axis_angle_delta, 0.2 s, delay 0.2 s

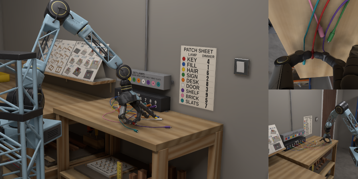R 468 -375 25, -6 -24 -97, 86 -51 7, 4, tips 0 -17 159, 30 124 158, 0 11 161, -30 126 156. Base. Camera -1297 -1089 573, 91 37 -19, 38 -93 1

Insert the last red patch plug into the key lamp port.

position: -1.1 5.1 1.3; rotation: -0.01 0.02 -1.00 14.8; gripper: 0.0; thumb: 0.0 2.5 -1.9; index: 0.0 0.3 -0.3; middle: 0.0 -3.7 -3.1; ring: 0.0 0.1 0.0
base: 0.0 0.0 0.0
